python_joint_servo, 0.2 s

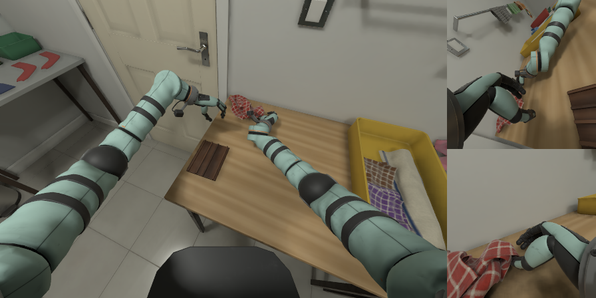R joints 54 11 -31 44 -23 -65 168, 735 -201 18, 84 11 -53, 24 -95 18, 26, tips 13 20 104, 18 59 105, 3 59 105. L joints 64 22 -25 58 106 -83 -31, 616 28 117, 5 -25 -97, -18 95 -26, 36, tips 13 -15 104, 18 -63 105, 3 -63 105. Torso joints 236. Base. Head 0 46. Camera 144 0 551, 59 0 -81, 0 -100 0
right.servo_j([0.937, 0.197, -0.539, 0.771, -0.409, -1.135, 2.930])
right.gripper.move(0.026)
right.move_thumb(0.013, 0.020, 0.104)
right.move_index(0.018, 0.059, 0.105)
right.move_middle(0.003, 0.059, 0.105)
left.servo_j([1.126, 0.376, -0.445, 1.013, 1.855, -1.452, -0.539])
left.gripper.move(0.036)
left.move_thumb(0.013, -0.015, 0.104)
left.move_index(0.018, -0.063, 0.105)
left.move_middle(0.003, -0.063, 0.105)
torso.move(0.236)
base.move(0.000, 0.000, 0.000)
head.move(-0.001, 0.799)

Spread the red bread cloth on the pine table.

right.servo_j([0.952, 0.197, -0.541, 0.741, -0.411, -1.118, 2.933])
left.gripper.move(0.035)
left.move_thumb(0.013, -0.015, 0.105)
